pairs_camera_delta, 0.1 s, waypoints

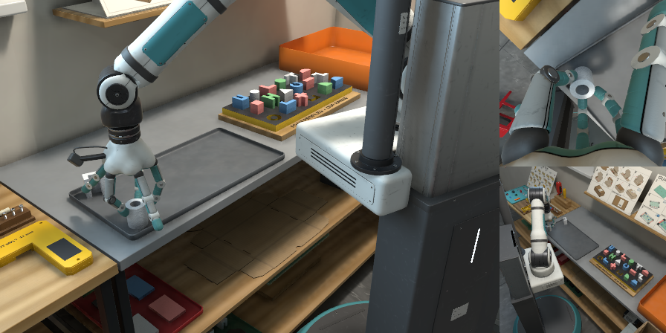R -235 76 1065, 2 88 48, 62 -39 68, 38, tips 0 -27 148, 111 -36 131, 16 22 148, -16 22 148, -109 -35 133. Base. Camera 1410, -2 -88 -48

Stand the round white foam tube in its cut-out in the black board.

position x=+0 y=+0 z=+0 grip=-2 thumb thumb_x=+0 thumb_y=+0 thumb_z=-2 index index_x=+1 index_y=-1 index_z=-1 middle middle_x=+0 middle_y=-1 middle_z=-2 ring ring_x=+1 ring_y=+0 ring_z=-1 little little_x=-4 little_y=-1 little_z=-4 | base forward=+0 left=+0 turn_left=+0.0
